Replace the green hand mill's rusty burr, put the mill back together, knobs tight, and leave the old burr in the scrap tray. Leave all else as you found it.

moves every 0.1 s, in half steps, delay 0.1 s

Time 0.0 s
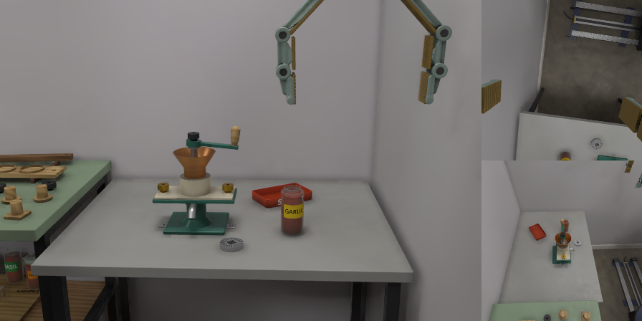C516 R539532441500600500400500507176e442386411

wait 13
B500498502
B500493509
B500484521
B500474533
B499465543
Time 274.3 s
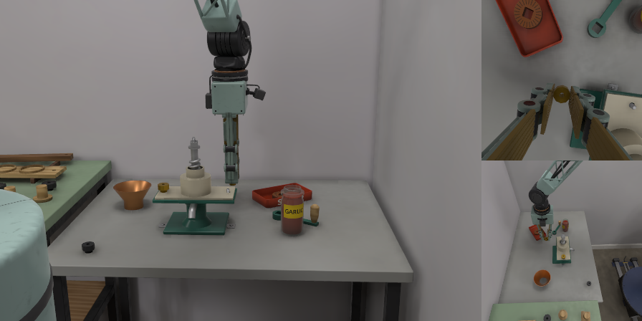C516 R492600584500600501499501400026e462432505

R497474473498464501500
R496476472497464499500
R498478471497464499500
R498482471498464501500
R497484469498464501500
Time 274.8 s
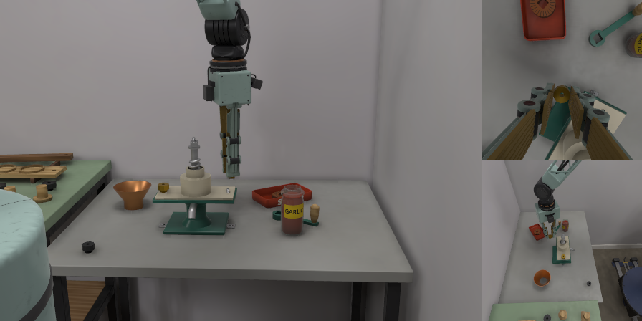C516 R491594577500600500533500406026e461423501

R496484467498464501500
R496486467498462501500
R497488466498464501500
R496488464497464499500
R496490467497464499500
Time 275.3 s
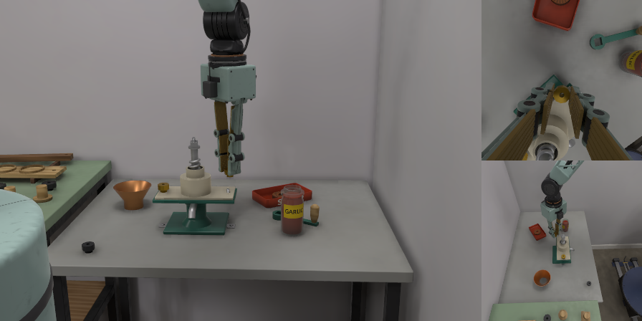C516 R490590567500600500563500423026e461416496

R496490467498464501500
R496494460498466501500
R496500457498470501500
R497510469498480501500
R498518482
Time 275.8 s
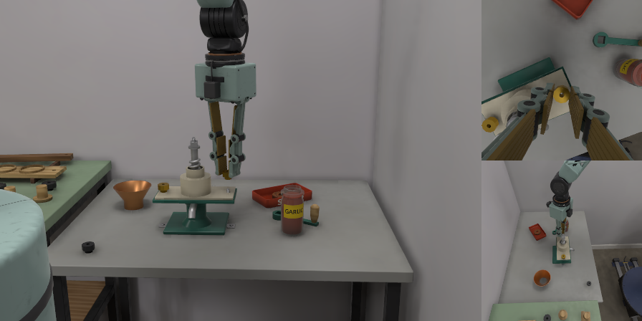C516 R489590558500600501583500444026e462411492

R501516494497498499500
hold
hold
hold
R500508500
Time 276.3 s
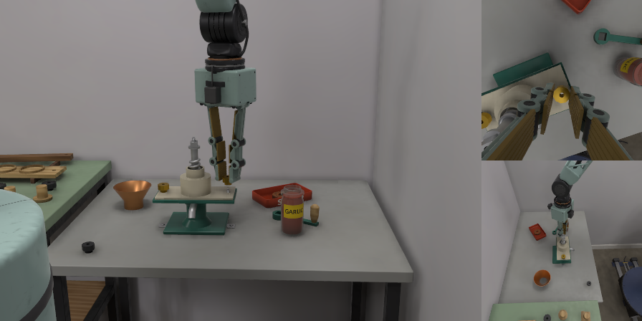C516 R490592557500600499583499445026e462412493

R500518500
R500522500
R500516500
R500510500
hold
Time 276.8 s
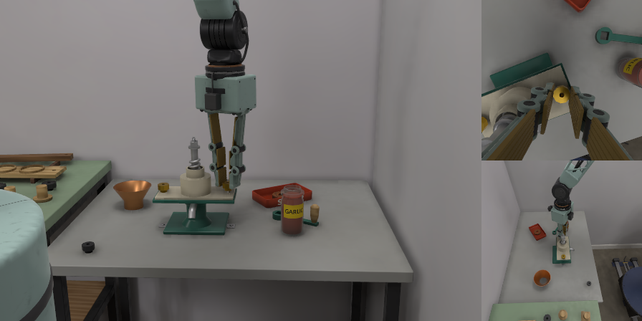C516 R489596557500600499583499445026e463415495

R500502500
hold
hold
R500502500502534499500
R500502500502570499500
R500502500501584502500
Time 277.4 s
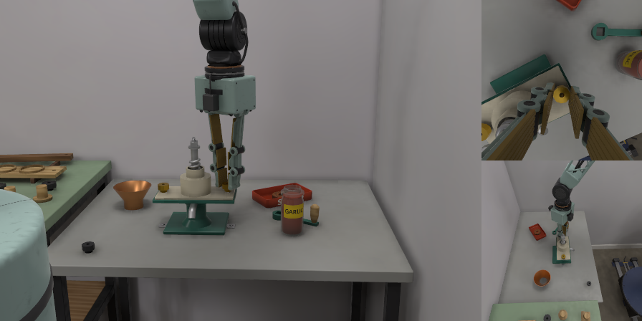C516 R489596557501600500567500425026e462414495

R501502502501582502500
R500502500500582500500
R500502500502584499500
R500502500501584502500
R500502500501584502500
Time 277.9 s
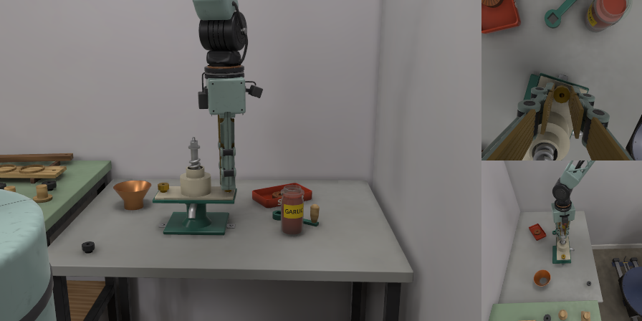C516 R489596557500600500495500400026e463415495

R500502500500582500500
R500502500500582500500
R500502500500582500500
R500502500500584500500
R500502500500584500500
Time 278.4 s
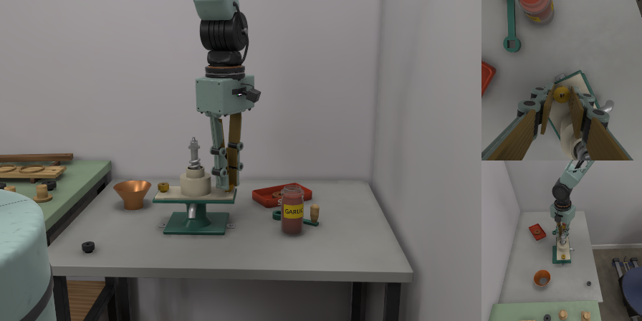C516 R489596557500600500426500433026e463415495

R500502500500582500500
R500502500500582500500
R500502500502584499500
R500502500503584501500
R500502500500584500500
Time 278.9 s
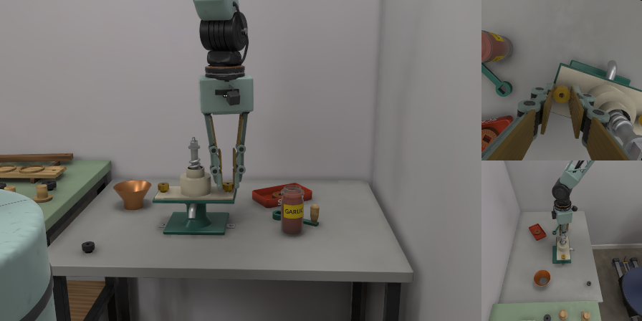C516 R490596557500600501401500513026e463415494

R500502500500584500500
R500502500500582500500
R500502500501582502500
R500502500500584500500
R500502500500584500500
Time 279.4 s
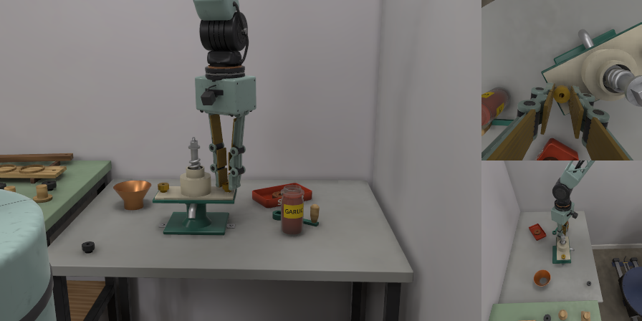C516 R490596557501600500432501574025e463415495

R500502500501582502500
R500502500501582502500
R500502500500584500500
R500502500500582500500
R500502500501582502500
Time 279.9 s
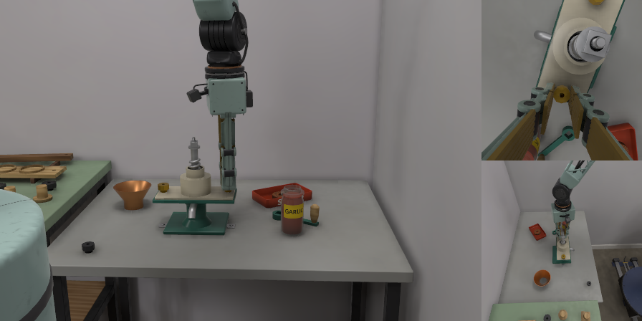C516 R490596557501600500504500600025e463415495

R500502500501582502500
R500502500500584500500
R500502500500584500500
R500502500500582500500
R500502500500582500500
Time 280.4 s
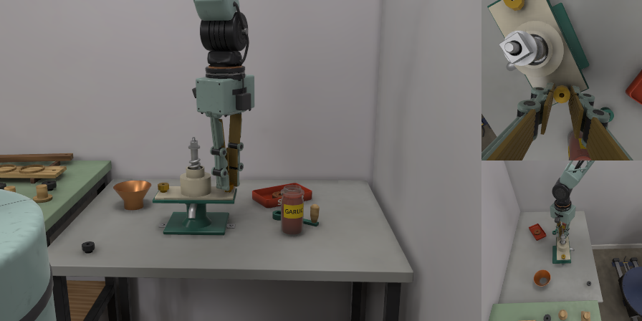C516 R490596557500600500573500568025e463415495

R500502500502584499500
R500502500502584499500
R500502500500582500500
R500500500500582500500
R500500500500574500500
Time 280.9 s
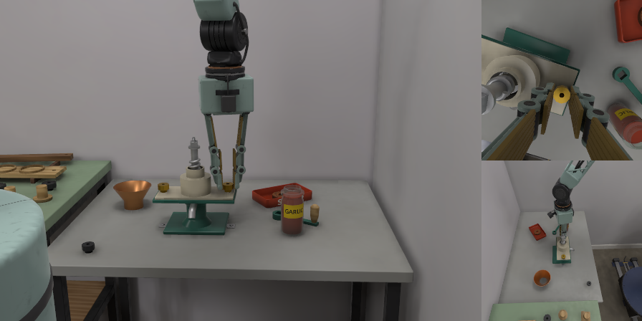C516 R489596557500600500600500497025e463415495

R500500500500542500500
R500500500500512500500
hold
hold
R500502500500500500511
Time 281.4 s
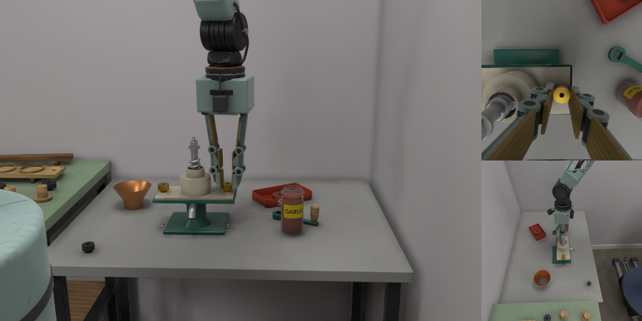C516 R489596557500600500598500478025e463415495

hold
hold
hold
R500498500500490500500
R500498500500458500500
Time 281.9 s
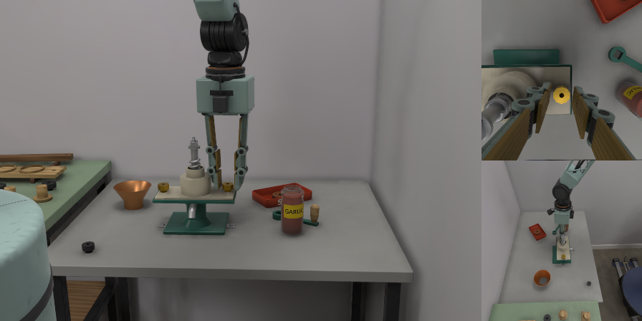C516 R490596557500600500598500481036e463415495

R500500500500430500500
R497500495500416500500
R497502488500412500500
R499502479500412500500
R501500494503412501500
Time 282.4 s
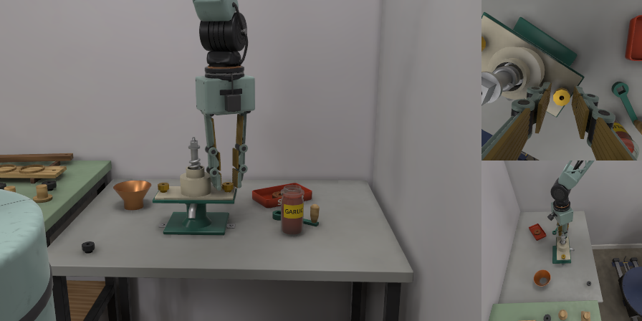C516 R490596557500600500587500550037e463415495

R500498500500414500500
R501500502500416500500
R501500502500416500500
R500500500500416500500
R498500501500416500500
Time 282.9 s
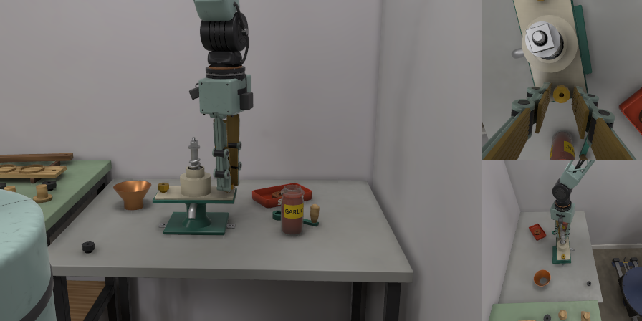C516 R490596557500600500517500598037e463415495

R500500500500418500500
R500500500500418500500
R500500500500416500500
R500500500500416500500
R500500500500418500500
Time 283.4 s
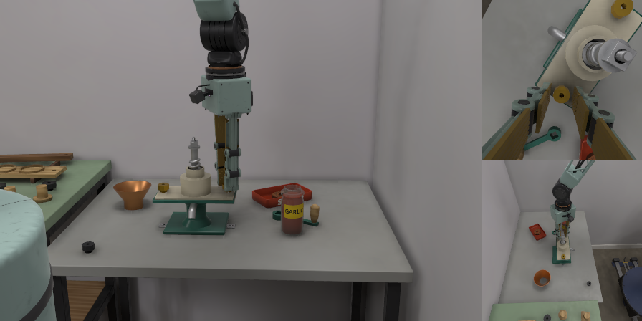C516 R490596557500600500449500586037e463415495

R500500500500418500500
R500500500499416498500
R500500500499416498500
R500500500500418500500
R500500500500418500500
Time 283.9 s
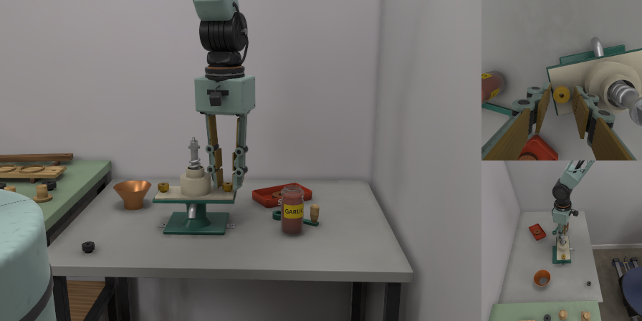C516 R489596557500600500403500525037e463415495

R500500500500418500500
R498500497498416501500
R499500487498414501500
R499502479500414500500
R500498493504414500500
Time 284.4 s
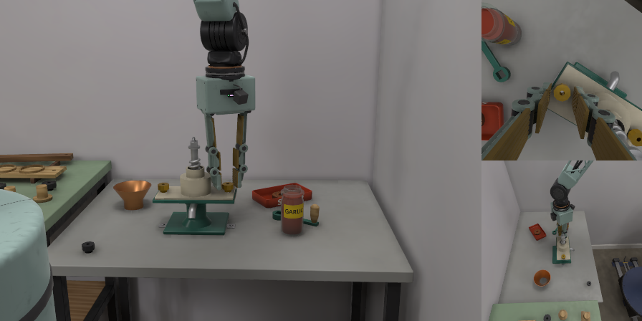C516 R490596557500600499413500451037e463415495

R498500501502414499500
R501500502500414500500
R500500500498416501500
R500500500500418500500
R500500500500416500500
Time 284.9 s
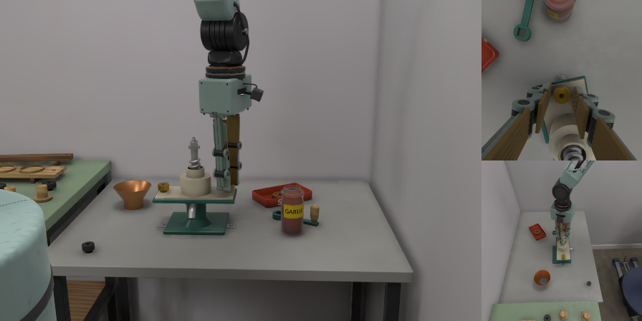C516 R490596557500600500473500404037e463415495

R500500500500416500500
R500500500500418500500
R500500500500418500500
R500500500500418500500
R500500500500416500500
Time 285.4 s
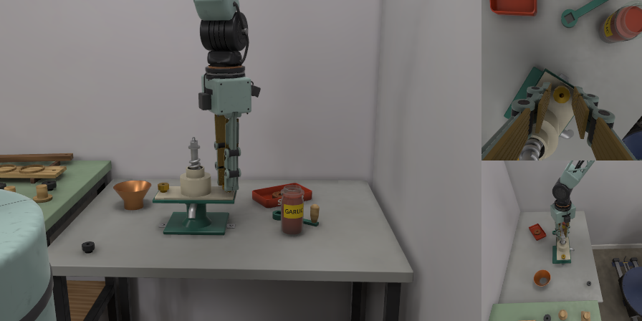C516 R490596557500600500549500413036e463415495

R500500500500416500500
R500500500500434500500
R500500500500466500500
hold
hold
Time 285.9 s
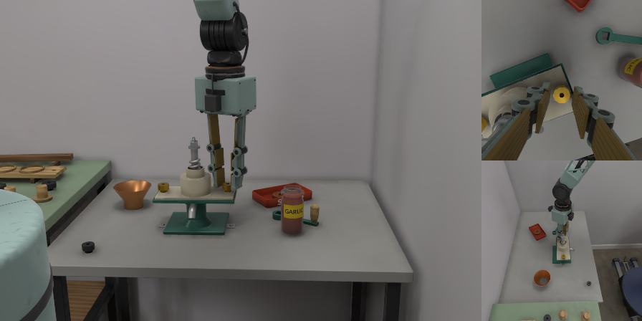C516 R490596557500600500584500445037e463415495

R500500500500502500463
hold
R500500500500500500500
hold
hold
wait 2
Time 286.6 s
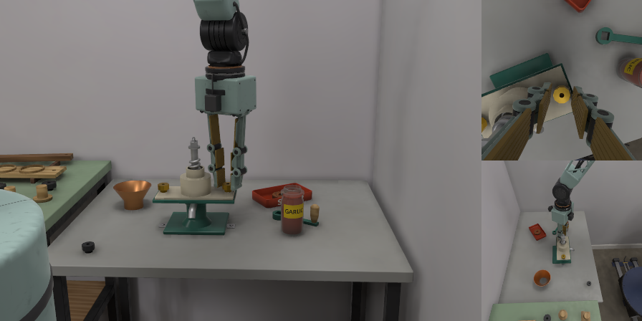C516 R489596557500600500583500445026e463415495

hold
hold
hold
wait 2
R500500500500534500500
R500500500500570500500
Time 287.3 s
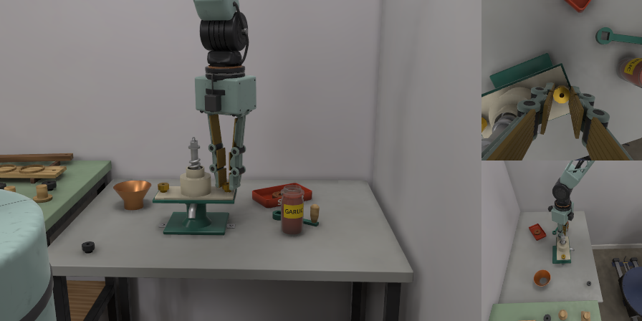C516 R489596557500600500573500431026e463415495

R500500500500584500500
R500500500500582500500
R500500500500582500500
R500500500500584500500
R500500500500584500500
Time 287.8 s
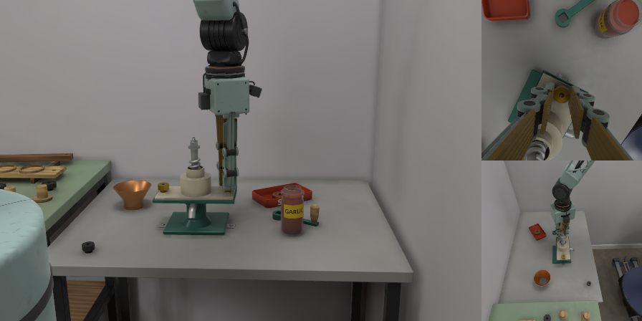C516 R489596557500600500510500401026e463415495

R500500500500582500500
R500500500500582500500
R500500500500582500500
R500500500500584500500
R500500500500584500500
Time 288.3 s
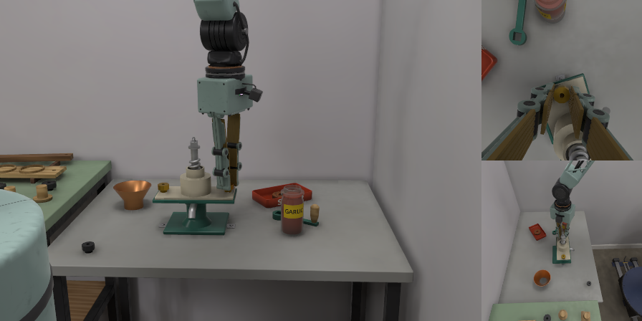C516 R489596557500600500437500422026e463415495

R500500500500582500500
R500500500502582499500
R500500500502584499500
R500500500500584500500
R500500500500582500500
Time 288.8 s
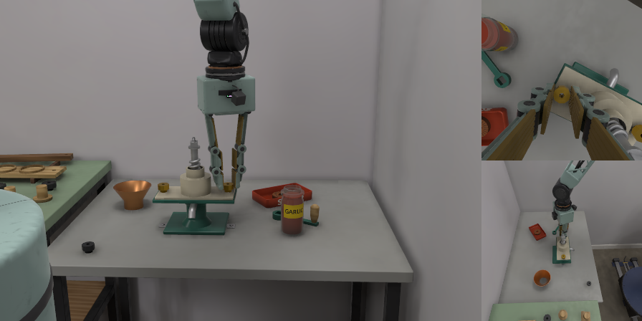C516 R490596557500600500401500489026e463415495

R500500500500582500500
R500500500500584500500
R500500500500584500500
R500500500500582500500
R500500500500582500500
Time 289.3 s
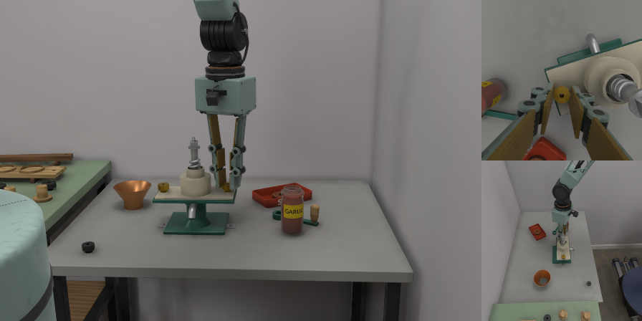C516 R490596557500600500422500562026e463415495

R500500500500584500500
R500500500500584500500
R500500500500584500500
R500500500500584500500
R500500500500582500500
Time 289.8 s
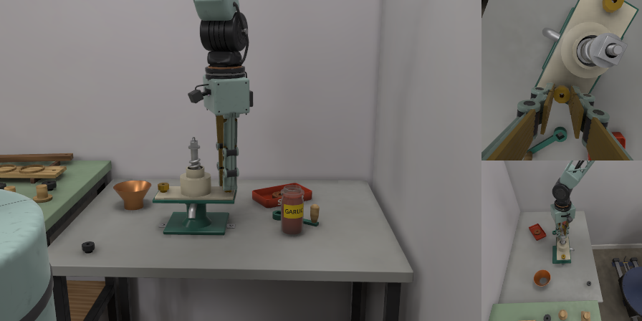C516 R490596557500600500496500600026e463415495

R500500500500582500500
R500500500500584500500
R500500500500584500500
R500500500500582500500
R500502500500582500500
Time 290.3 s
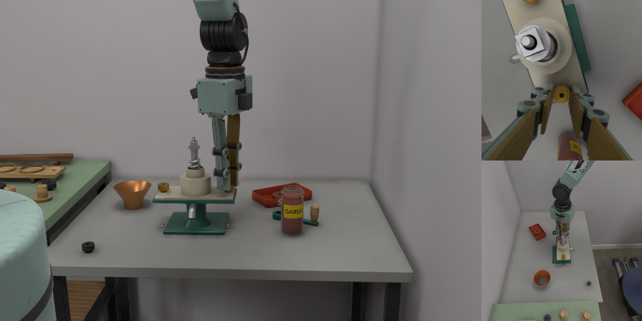C516 R490596557500600500562500579026e463415495

R500502500500584500500
R500502500500584500500
R500502500500582500500
R500502500500582500500
R500502500500584500500
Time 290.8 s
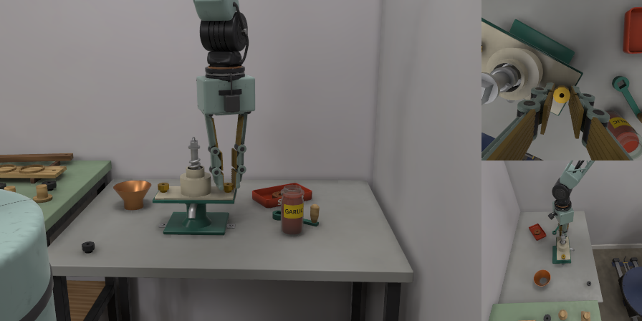C516 R490596557500600500599500513026e463415495

R500502500500574500500
R500502500500542500500
hold
hold
R500500500502500499511
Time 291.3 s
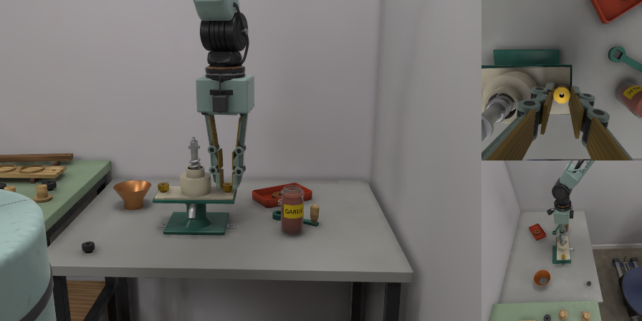C516 R490596557500600500598500478026e463415495

hold
R500500500500498500500
R500502500
hold
R500500500500476500500
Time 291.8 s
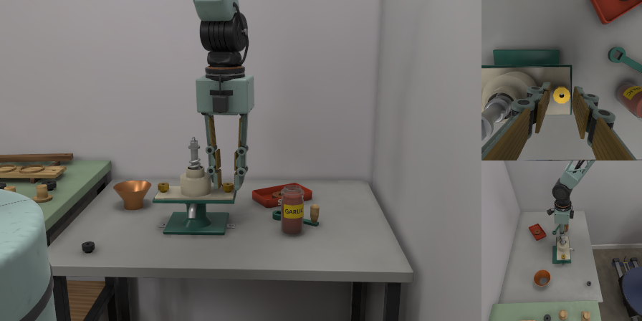C516 R490596557500600500598500478037e463415495

R500500500500442500500
R499500498500420500500
R497500492500414500500
R496502483500412500500
R499502479500410500500
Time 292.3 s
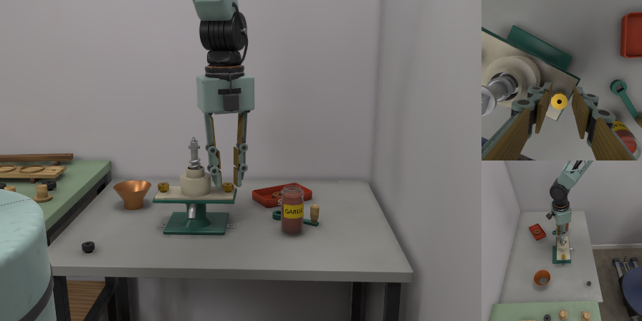C516 R489597558500600499591500542037e462416495

R502498496503412501500
R500500500500414500500
R500500500500414500500
R498500501500416500500
R500500500500418500500
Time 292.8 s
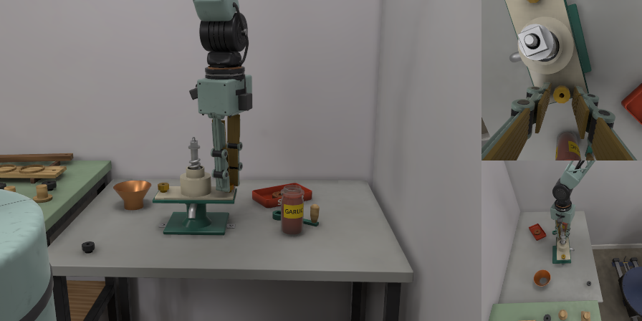C516 R490596557500600500525500597037e463415495

R500500500498416501500
R500500500498416501500
R501500502500418500500
R501500502500418500500
R500500500500418500500
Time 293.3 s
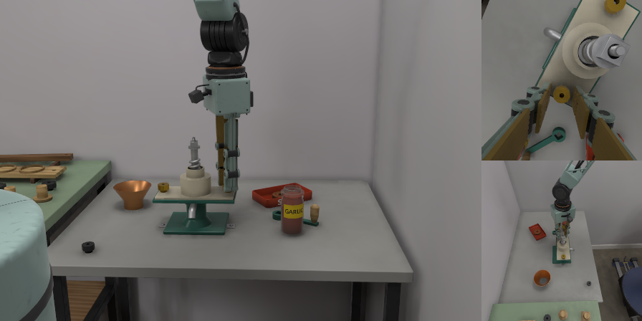C516 R490596557500600500456500590037e463415495

R500500500500416500500
R500500500500416500500
R500500500500418500500
R500500500500418500500
R500500500500416500500
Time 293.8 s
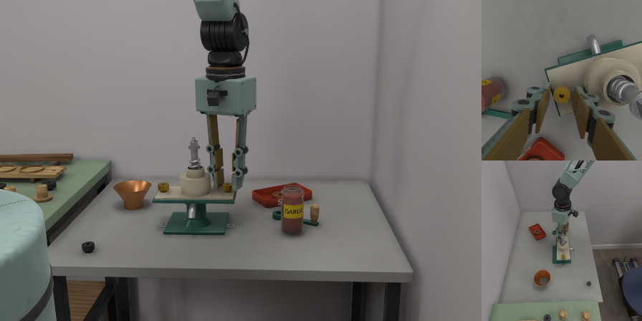C516 R490596557500600500406500533037e463415495

R500500500500416500500
R499500498500418500500
R496500491500416500500
R496502483500414500500
R500502481500412500500
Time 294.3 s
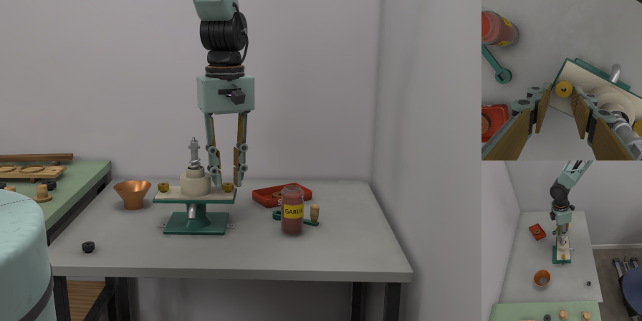C516 R489596557500600499409500458037e463415495

R502500499502414499500
R500500500500414500500
R500500500500416500500
R500500500500416500500
R500500500500418500500
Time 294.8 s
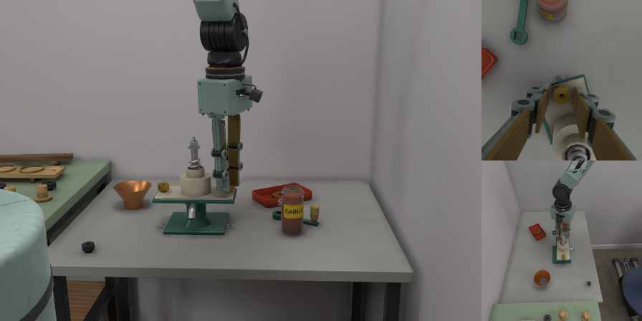C516 R490596557500600500474500403037e463415495

R500500500500418500500
R500500500500416500500
R500498500500416500500
R500500500500418500500
R500500500500418500500
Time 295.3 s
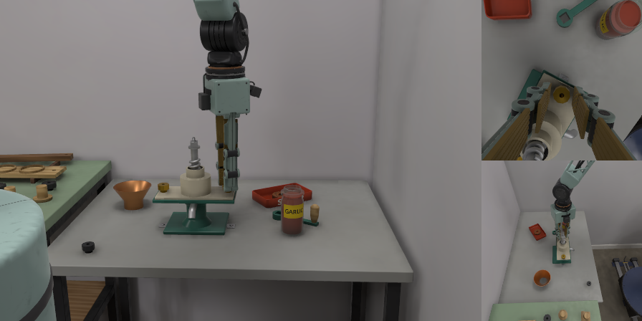C516 R490596557500600500543500410037e463415495

R500500500500418500500
R500500500500420500500
R500500500500448500500
R500500500500480500500
hold
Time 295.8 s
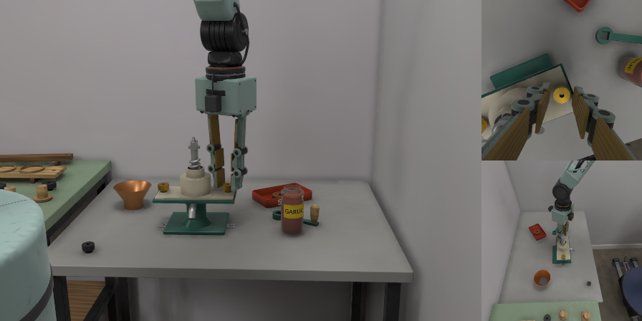C516 R490596557500600500584500445037e463415495

R500500500500502500463
hold
hold
hold
hold
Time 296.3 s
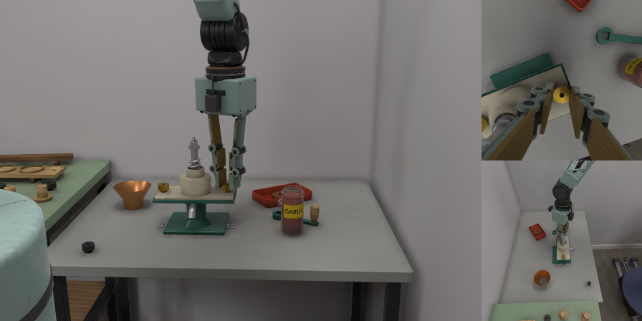C516 R490596557500600500583500445026e463415495

hold
hold
hold
R500500500500534500500
R500500500500570500500
R500500500500582500500
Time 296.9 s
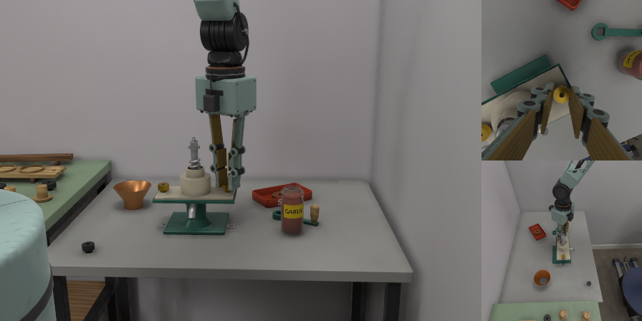C516 R489596557500600500566500425026e463415495

R500500500500582500500
R500500500500582500500
R500500500500584500500
R500502500500584500500
R500502500500582500500
